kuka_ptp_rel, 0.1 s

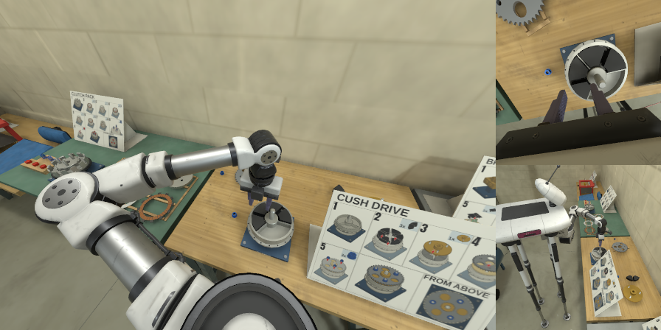R joints -64 98 77 137 75 93 -55, 559 -32 1016, 0 0 -100, -32 -95 0, 44. Torso joints 670. Base. Camera 253 1 1468, 73 1 -68, 1 -100 0

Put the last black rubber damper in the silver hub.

PTP_REL {A1 2.03, A2 0.32, A3 0.09, A4 -1.77, A5 0.45, A6 0.09, A7 -0.32}
SET_torso({t1 2.3})
